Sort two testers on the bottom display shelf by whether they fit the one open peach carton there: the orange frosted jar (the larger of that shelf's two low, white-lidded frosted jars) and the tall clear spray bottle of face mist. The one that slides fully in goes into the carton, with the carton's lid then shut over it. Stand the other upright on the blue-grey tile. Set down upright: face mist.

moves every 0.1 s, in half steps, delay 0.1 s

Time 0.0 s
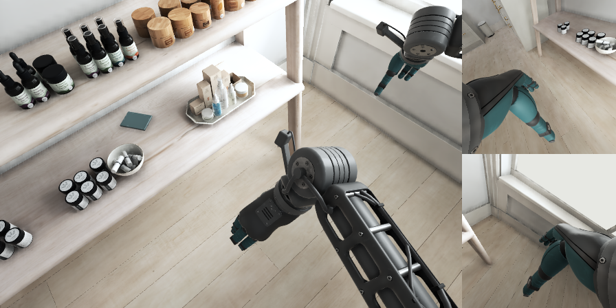C557 R594640397482598500570513570096t515488623i521606624m504606625r487607622e666576338 L503642306505596529583480552096t515512623i521394624m504394625r487393622e557581221

hold
R500502500 L500502500
R500508500e500508500 L500508500e500508500
R500516500e500516500 L500516500e500516500
R500524500e500526500 L500524500e500526500
R500530500e500532500 L500530500e500532500
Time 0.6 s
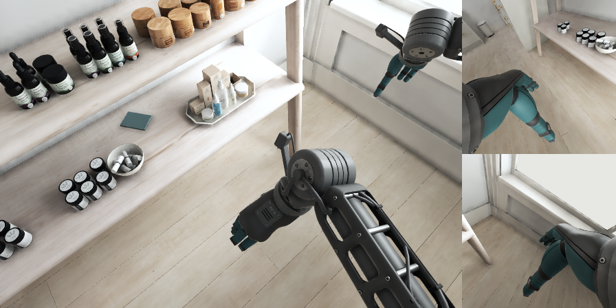C557 R594641397482598500570513570096t515488623i521606624m504606625r487607622e666577337 L503643306505596529583480552096t515512623i521394624m504394625r487393622e557583221

R500538500e500540500 L500538500e500540500
R500544500e500544500 L500544500e500544500
R500550500e499546499 L500552500e500546500
R500554500e499546499 L500554500e501546501
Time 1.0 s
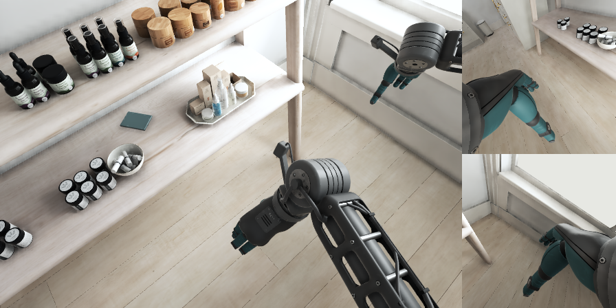C557 R594649397482598500570513570096t515488623i521606624m504606625r487607622e666585337 L503651306505596529583480552096t515512623i521394624m504394625r487393622e557590221

R500552500e499546499 L500552500e501546501
R500550500e500544500 L500548500e500546500
R500546500e500544500 L500546500e500544500
R500542500e501544501 L500542500e500544500
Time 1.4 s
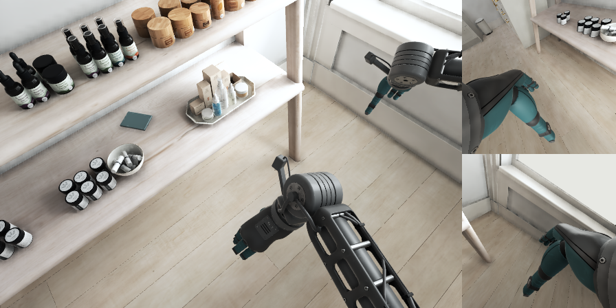C557 R594660397482598500570513570096t515488623i521606624m504606625r487607622e665594337 L503662306505596529583480552096t515512623i521394624m504394625r487393622e557600221

R500542500e500544500 L500542500e500544500
R500544500e500544500 L500544500e500544500
R500544500e500544500 L500544500e500544500
R500544500e500544500 L500546500e500544500
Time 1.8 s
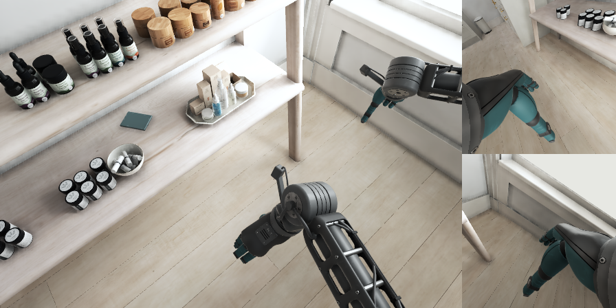C557 R594669397482598500570513570096t515488623i521606624m504606625r487607622e665603337 L503671306505596529583480552096t515512623i521394624m504394625r487393622e557609221

R500544500e500544500 L500544500e500544500
R500542500e500544500 L500542500e500544500
R500544500e500544500 L500544500e500544500
R500544500e500544500 L500544500e500544500
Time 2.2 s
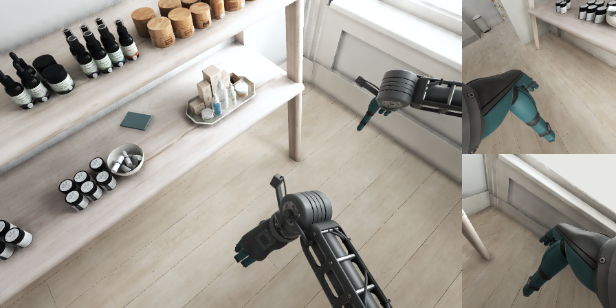C557 R594678397482598500570513570096t515488623i521606624m504606625r487607622e665612337 L503680306505596529583480552096t515512623i521394624m504394625r487393622e557618221

R500544500e500544500 L500544500e500544500
R500542500e500544500 L500540500e500544500
R500544500e500544500 L500544500e500544500
R500544500e500544500 L500544500e500544500
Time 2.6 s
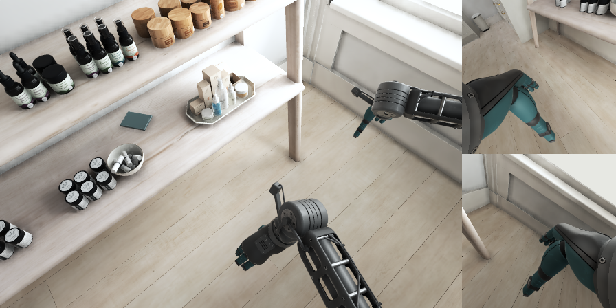C557 R594687397482598500570513570096t515488623i521606624m504606625r487607622e665621337 L503689306505596529583480552096t515512623i521394624m504394625r487393622e557627221

R500542500e500544500 L500542500e500544500
R500542500e500544500 L500542500e500544500
R500546500e500544500 L500546500e500544500
R500544500e500544500 L500544500e500544500
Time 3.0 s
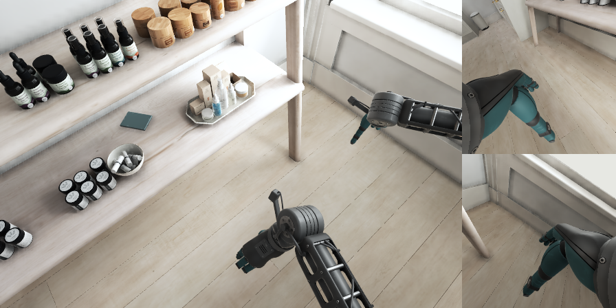C557 R594695397482598500570513570096t515488623i521606624m504606625r487607622e665630337 L503697306505596529583480552096t515512623i521394624m504394625r487393622e557636221

R500542500e500544500 L500542500e500544500
R500544500e500544500 L500544500e500544500
R500546500e500544500 L500546500e500544500
R500544500e500544500 L500544500e500544500
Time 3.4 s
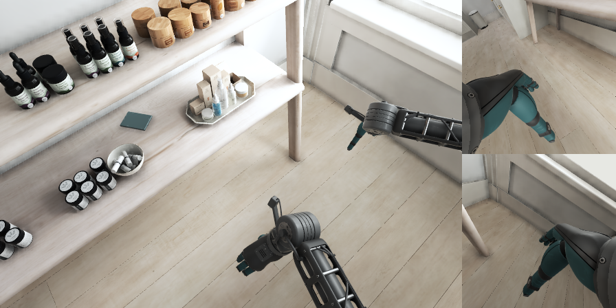C557 R594704397482598500570513570096t515488623i521606624m504606625r487607622e665639337 L503706306505596529583480552096t515512623i521394624m504394625r487393622e557645221

R500542500e500544500 L500542500e500544500
R500544500e500544500 L500544500e500544500
R500544500e500544500 L500544500e500544500
R500544500e500544500 L500544500e500544500
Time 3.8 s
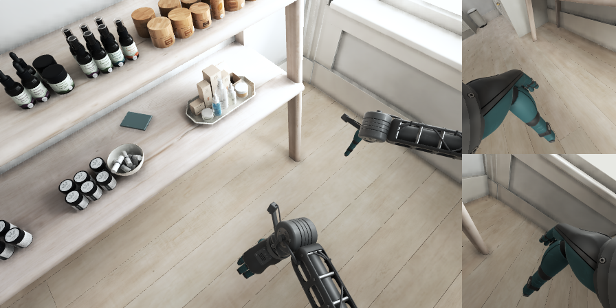C557 R594713397482598500570513570096t515488623i521606624m504606625r487607622e665648337 L503715306505596529583480552096t515512623i521394624m504394625r487393622e557653221

R500540500e501544501 L500540500e499544499
R500536500e501544501 L500536500e499544499
R500528500e503540503 L500528500e499540499
R500520500e501528501 L500520500e499528499
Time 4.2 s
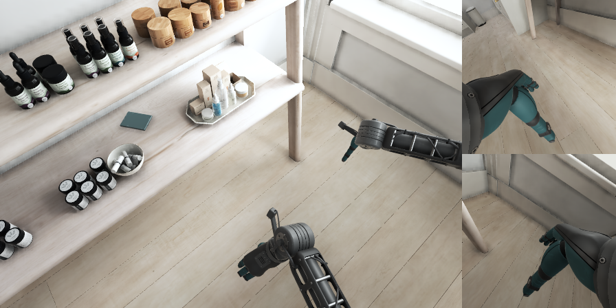C557 R594722397482598500570513570096t515488623i521606624m504606625r487607622e665657337 L503724306505596529583480552096t515512623i521394624m504394625r487393622e557662221

R500512500e500514500 L500512500e499514499
hold
R500502500
hold
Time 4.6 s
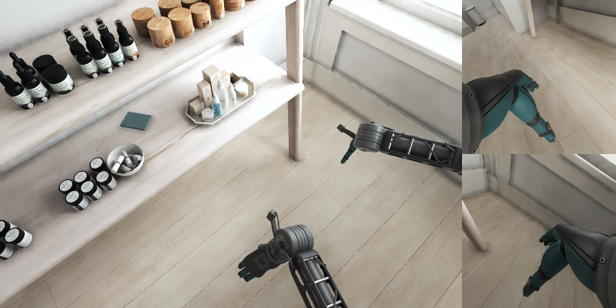C557 R594724397482598500570513570096t515488623i521606624m504606625r487607622e666661338 L503726306505596529583480552096t515512623i521394624m504394625r487393622e556666221

hold
R496484490503496503500 L506484503506502503500
R490462477508492506500 L511466506510504507500
R483438461514488512500 L517446506518506513500
R479424451516484515500 L522432509523508517500
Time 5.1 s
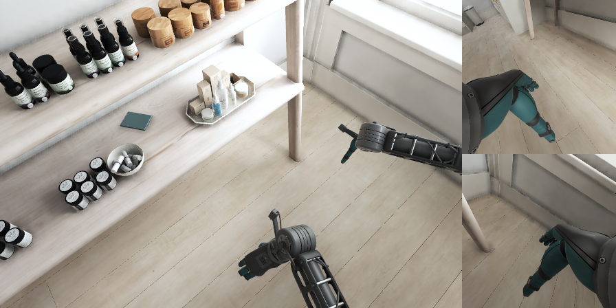C557 R593721395480598502568513572096t515488623i521606624m504606625r487607622e668661337 L503723307503595532584480551096t515512623i521394624m504394625r487393622e557666219

R477412445519482518500 L526420511526510517500
R475408444519480518500e541502492 L526414514528510518500e512496454
R474404445519480518500e535498497 L525414515529510520500e507494455
R472404447521482516500e528498498 L525414515529510520500e507492458
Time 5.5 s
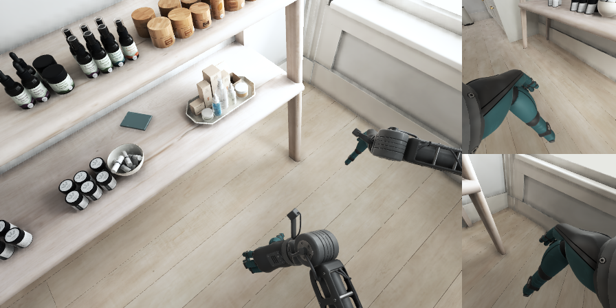C557 R588703385468594511557510581096t515488623i521606624m504606625r487607622e676663333 L508707309495588548589483542096t515512623i521394624m504394625r487393622e561666210

R474408445519482518500e521498497 L525414515528510518500e510492464
R475414447519482518500e517498498 L525414515528510518500e508494468
R479424454516484515500e511500500 L525416515529510520500e507494469
R483436464514486512500e504500502 L525416515529510520500e507494472
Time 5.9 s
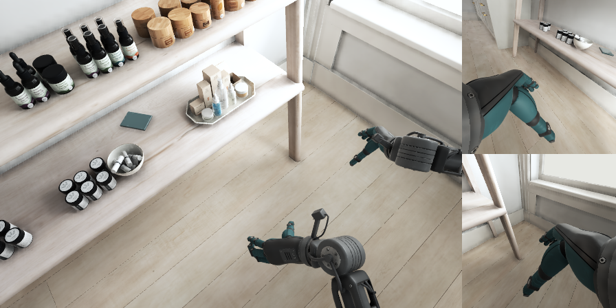C557 R582684374455587519546504589096t515488623i521606624m504606625r487607622e681662333 L513689313488576564594488532096t515512623i521394624m504394625r487393622e562665202

R487452474508490509500e501498501 L522418515526510519500e505494476
R489468483505494506500 L522422515525510518500e504494480
R495486491 L519434512522508515500e502494485
R497496497501498501500 L515446511519506512500e500496489
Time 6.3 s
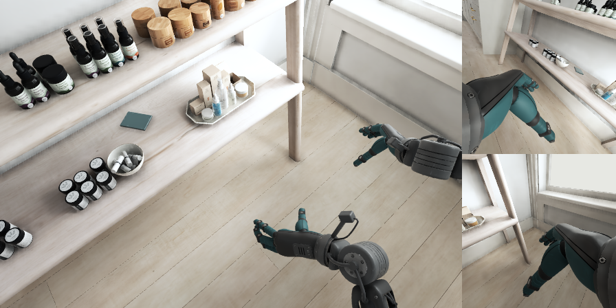C557 R580673368448582521539501592096t515488623i521606624m504606625r487607622e682662333 L517672317484560578597495524096t515512623i521394624m504394625r487393622e563663198

L510462507514504509500
L508474506508504506500
L506488503506502503500
L501496501
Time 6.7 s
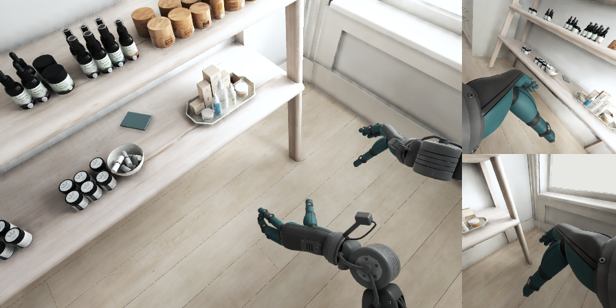C557 R579673368447582522538500593096t515488623i521606624m504606625r487607622e682662333 L520663319483551584598500520096t515512623i521394624m504394625r487393622e563663196

hold
hold
B502500500
B510500500
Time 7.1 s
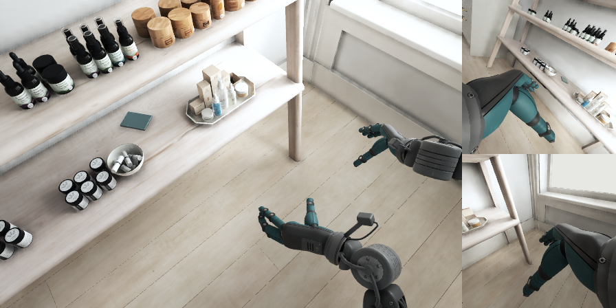C557 R579673368447582522538500593096t515488623i521606624m504606625r487607622e682662333 L520662319483550585598500520096t515512623i521394624m504394625r487393622e564663196

B521500500
B533500500
B543499501
B552499501
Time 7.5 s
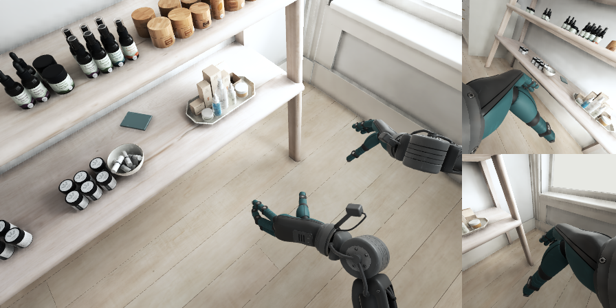C557 R574673374447582521538500593096t515488623i521606624m504606625r487607622e677662339 L515662325483550585598500520096t515512623i521394624m504394625r487393622e559663201

B560500501
B566500501
B569499501
B571499501
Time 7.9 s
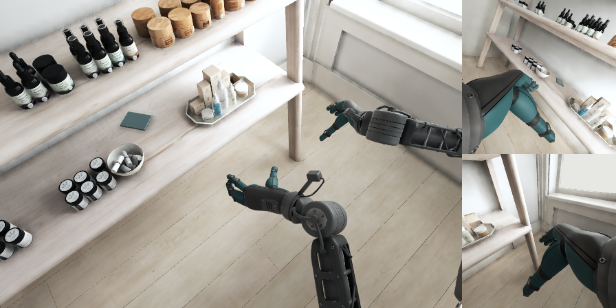C557 R557673393447582521538500593096t515488623i521606624m504606625r487607622e662662357 L498662344482550585598500520096t515512623i521394624m504394625r487393622e544663219

B572499500
B570499500
B566499501
B560499501
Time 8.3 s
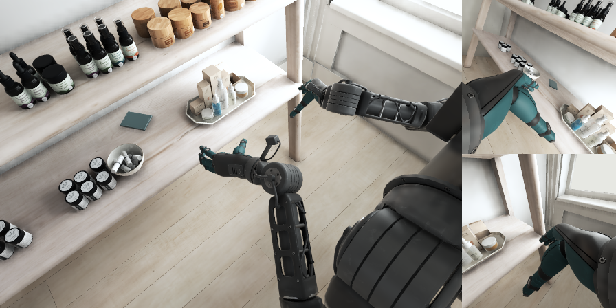C557 R538672417447582521538500593096t515488623i521606624m504606625r487607622e644662380 L480662367482550585598500520096t515512623i521394624m504394625r487393622e526663242

B554499501
B545500500
B535500500
B524499500
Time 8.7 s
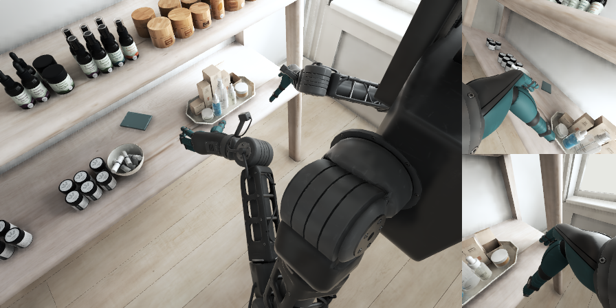C557 R524672433447582521537500593096t515488623i521606624m504606625r487607622e629662397 L466662384482550585598500520096t515512623i521394624m504394625r487393622e512663259

B513499501
hold
hold
hold
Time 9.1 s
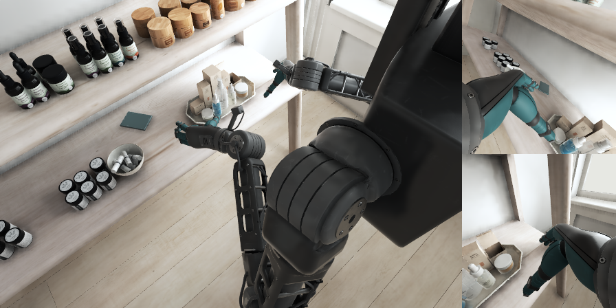C557 R522673437447582521537500593096t515488623i521606624m504606625r487607622e625662403 L463662387482550585598500521096t515512623i521394624m504394625r487393622e507663264

hold
hold
hold
hold
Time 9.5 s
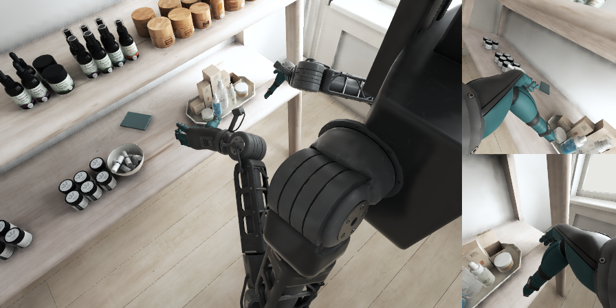C557 R522673436447582521537500593096t515488623i521606624m504606625r487607622e625662402 L463662387482550585598500521096t515512623i521394624m504394625r487393622e508663264

hold
E499503
E496520
E491546
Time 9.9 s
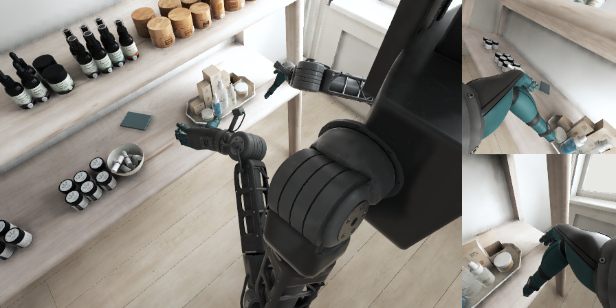C557 R522673436447582521537500593096t515488623i521606624m504606625r487607622e625662402 L463662386482550585598500521096t515512623i521394624m504394625r487393622e508663264

E487568
E487571
E490551
hold
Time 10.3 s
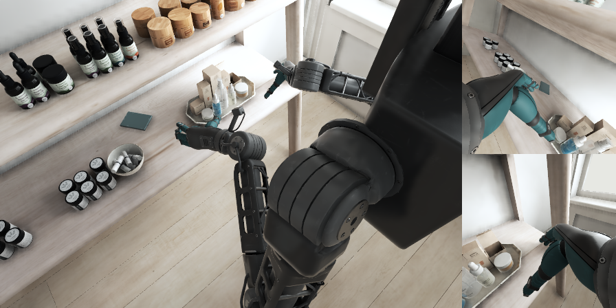C557 R522673436447582521537500593096t515488623i521606624m504606625r487607622e625662402 L463662387482550585598500521096t515512623i521394624m504394625r487393622e508663264

hold
hold
hold
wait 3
Lr500502500
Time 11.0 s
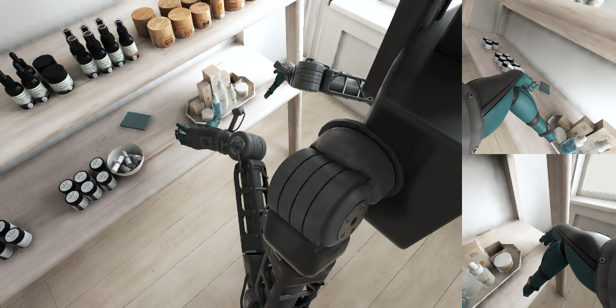C557 R522673436447582521537500593096t515488623i521606624m504606625r487607622e625662402 L463662387482550585598500521096t515512623i521394624m504394625r487393622e508663264

Li501500500m501500500r500520501
Li502500500m502500500r501552487
Li502500500r502562458
Lr502542447
Lr502515460
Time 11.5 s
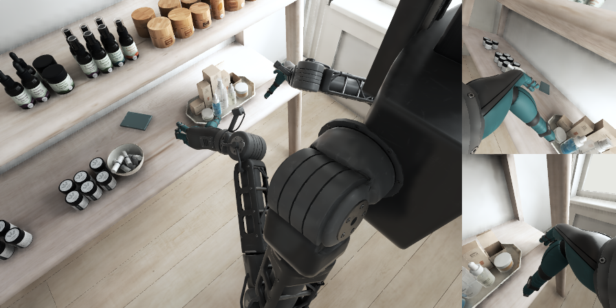C557 R522673436447582521537500593096t515488623i521606624m504606625r487607622e625662402 L463662387482550585598500521096t515512623i523395624m506394625r488445607e508663264

Lr501502486
Lr500500494
hold
Ri499500500m500493500r500499500
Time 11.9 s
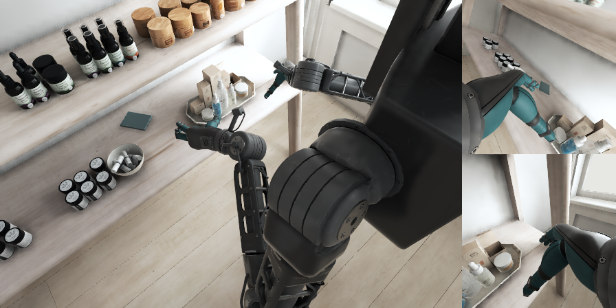C557 R522673436447582521537500593096t515488623i521606624m504606625r487607622e625662402 L463662387482550585598500521096t515512623i523394624m506394625r490460569e508663264

Ri497500500m500467494r500480501
Ri495500500m501444473r501448487
Ri495500500m502449457r502437457
Rm501472460r502458447
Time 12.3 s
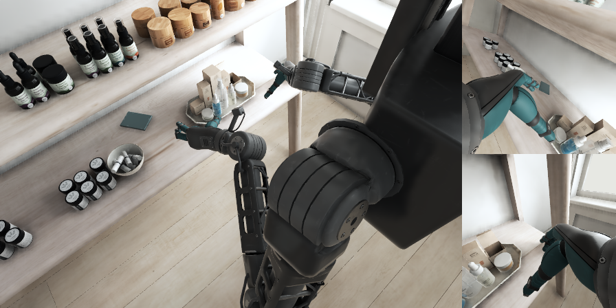C557 R522673436447582521537500593086t515488623i518605624m505572618r488582622e625662402 L463662387482550585598500521096t515512623i523394624m506394625r490460566e508663264

Rm501492478r502486460
Rm501498492r501498486
Rm500499495r500500495
Rm500500496
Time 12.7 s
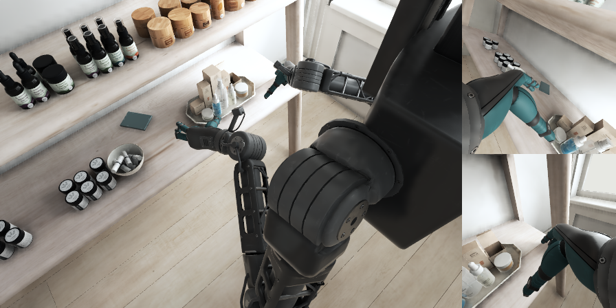C557 R522673436447582521537500593072t515488623i515605624m506544578r490540569e625662402 L463662387482550585598500521096t515512623i523394624m506394625r490460566e508663264

hold
Rr500500499
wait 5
R483502506t500511502i500483502 Lt500489501i501515501m500512500
R463506515
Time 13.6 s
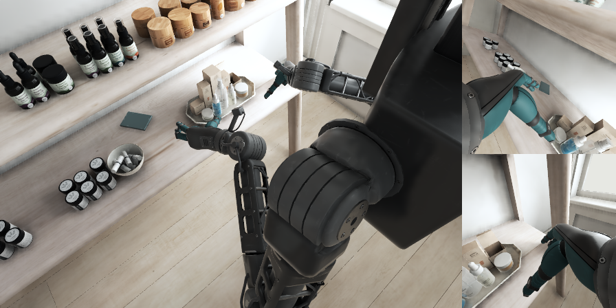C557 R522673436447582521537500593071t515488623i515605624m506544575r490540566e625662402 L463662387482550585598500521096t515512623i523395624m506394625r490460566e508663264

R441510523t500513501i500485501 Lt500487501i500513500m500512500
R431512528t500510500i500497500 Lt500488500i500511500m500512500
R432512526t500509500i500496500e441496512 Lt500487500i500512500m500512500
R444510523t500503500 Lt500488500i500512500m500512500
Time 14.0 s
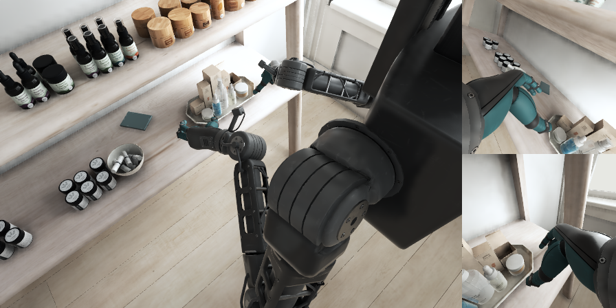C557 R510675441447582521537500593047t515504625i515588626m506544575r490540566e615663403 L463662387482550585598500521068t515495624i524415626m506411625r490460566e508663264

R459506519t500502500 Lt500489500i500511500m500512500
R472504512500498500500t500502500i500498500 Lt500490500i500505500m500511500
Lt500497500i500504500m500505500
R494502500 Lt500497500m501503500
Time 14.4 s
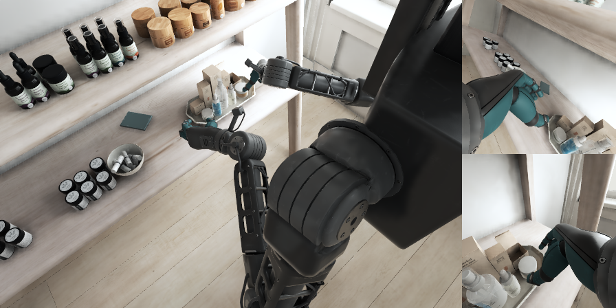C557 R502676444447582521537500593042t515507625i515584626m506544575r490540566e607661405 L463662387482550585598500521041t515482624i524426626m506426625r490460566e508663264

Rt500502500 Lt500501500
Rt500503500i500495500 Lt501490498i499506499m500506498r500500499
Rt501519498i502479497m500500497r500501498 Lt500499500i500501500m500501500r501500500
R500502500t500506499i500493499m500500499r500500499 Lt501489498i500505499m500505499r500500499
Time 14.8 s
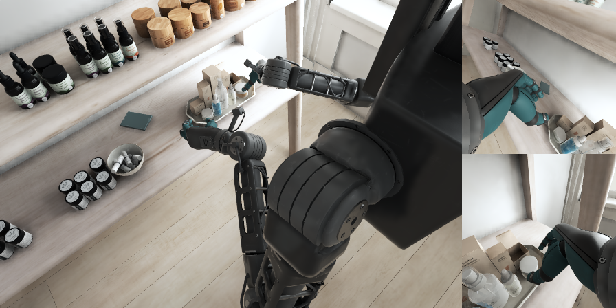C557 R502676444447582521536500593037t515510625i515581626m506544574r490540566e606661405 L463662387482550585598500521033t516477624i523430625m506430624r490460565e508663264

R493512504t499496500i499507500m500500501r500500501 Lt499502501i500497501m500497501r500500501
R485526507t499490500m500500502r500500501 Li500497500
R477534509501500501500
R477536509 Lm500499500
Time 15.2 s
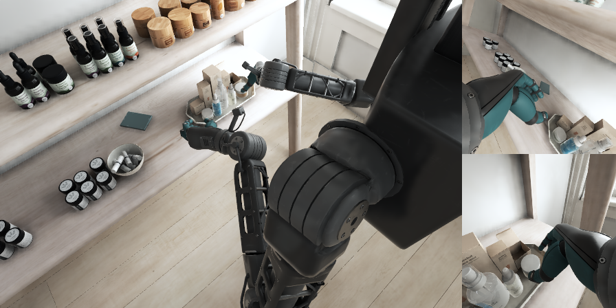C557 R500680445447582521536500593037t515511624i515582625m506544574r490540566e605661404 L463662387482550585598500521034t515477624i523428625m506428625r490460566e508663264

R480530509 Lt500501500
R486522506
R493512504
R499504501
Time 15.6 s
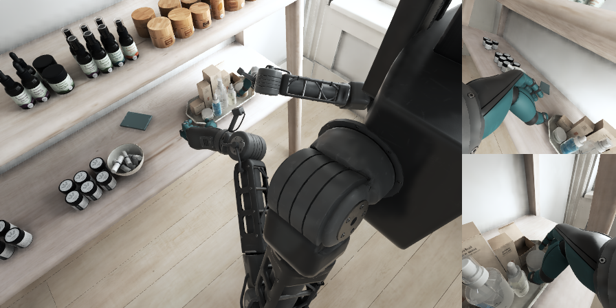C557 R496685446446582521536500593038t515510624i515583625m506544575r490541566e603661403 L463662387482550585598500521036t515479625i524428625m506428625r490460566e508663264

hold
hold
Rt500506500i500495500
hold
Ri500495500
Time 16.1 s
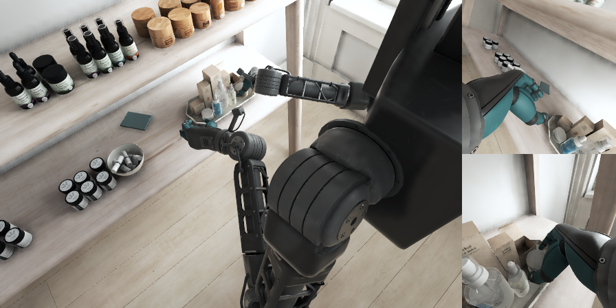C557 R496685446446582521536500593035t515513624i515581625m506544575r490541566e602661403 L463662387482550585598500521036t515479625i524428625m506428625r490460566e508663264

Rt500504500i500495500
Ri500495500
Rt500503500i501500500
Ri501495500m500500499
Rt501510499i501488498m500500497r500500498
Rt502517497i502481496r500500497
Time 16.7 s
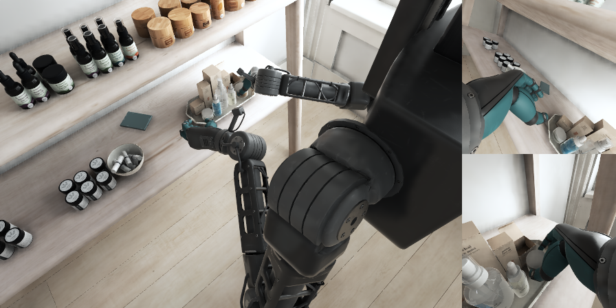C557 R496685446446582521536500593029t515517624i515578626m506544574r490541566e602661403 L463662387482550585598500521036t515479625i524428625m506428625r490460566e508663264

Rt502518497i502482496m500500497
Rt502520496i502482496m500500497r500500497
Rm500500497r500500497
Rm500500497
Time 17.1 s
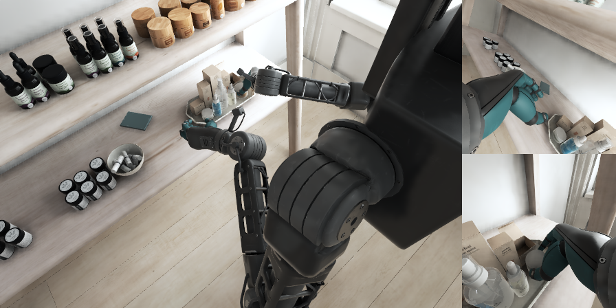C557 R496686446446582521536500593027t515518624i515575625m506544570r490541562e602661403 L463662387482550585598500521036t515479625i524428625m506428625r490460566e508663264

Rm500500497r500501497
hold
Rm500500497r500501497
R500496500
R501480499m500500497r500501498e502496510
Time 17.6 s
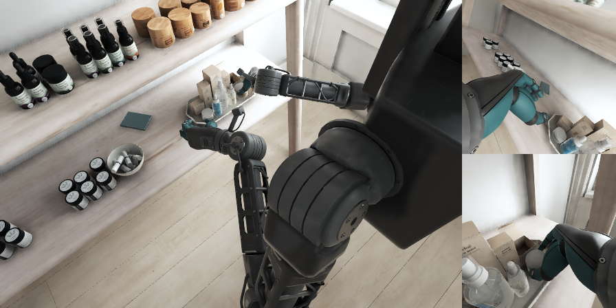C557 R496686446446582521536500593027t515518624i515575625m506544566r490542558e602661403 L463662387482550585598500521036t515479625i524428625m506428625r490460566e508663264

R504460499500496500500
R506448503500484500500
R503446506500472500500m500501499r500501499
R499454513501464499500
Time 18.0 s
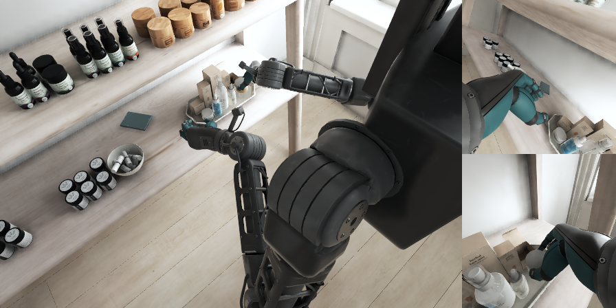C557 R497678446445582517530500595027t515518624i515575625m506544563r490543556e604661406 L463662386482550585598500521036t515479625i524428625m506428625r490460566e508663264

R493468518500462500500
R483484529499462499500
R476494533499462499500e516474544
R471502539500464500500e508472544
